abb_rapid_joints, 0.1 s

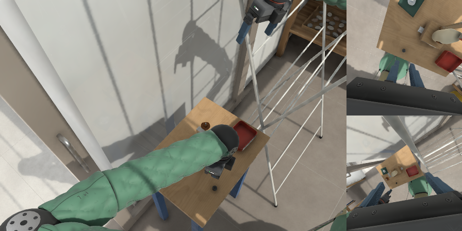R joints 62 46 -45 124 -97 105 -104, 663 -179 458, 14 22 -97, -14 -96 -24, 110. L joints 93 42 -120 135 70 -69 117, 494 120 178, 0 0 -100, 37 -93 0, 27. Torso joints 780. Camera 266 428 1100, 45 -31 -84, -64 -77 -6
T_ROB_R: MoveAbsJ [62.2,46.3,-45.3,123.6,-97.2,104.9,-103.6], vmax, fine, tool0;
T_ROB_R: g_MoveTo 110.0;
T_ROB_L: MoveAbsJ [93.0,42.2,-120.2,134.7,70.3,-68.8,117.3], vmax, fine, tool0;
T_ROB_L: g_MoveTo 27.1;
Set_torso [779.6];

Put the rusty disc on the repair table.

T_ROB_R: MoveAbsJ [62.4,46.3,-45.3,123.6,-97.1,105.0,-103.5], vmax, fine, tool0;
T_ROB_L: MoveAbsJ [97.7,41.7,-117.7,134.8,77.4,-70.3,110.5], vmax, fine, tool0;
Set_torso [777.5];
